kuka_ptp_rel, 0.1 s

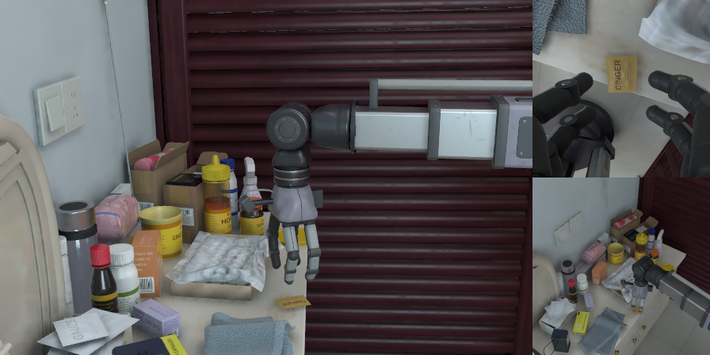R joints 54 74 93 0 -90 60, 435 -520 630, 0 0 -100, -40 -92 0, 49, tips 18 -33 147, 18 33 147, -18 33 147, -18 -33 147. Torso joints 546. Camera 1114 213 1069, -62 -73 -27, -76 65 -2

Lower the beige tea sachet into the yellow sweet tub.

GRIP(49.6)
SET_torso({t1 -8.5})
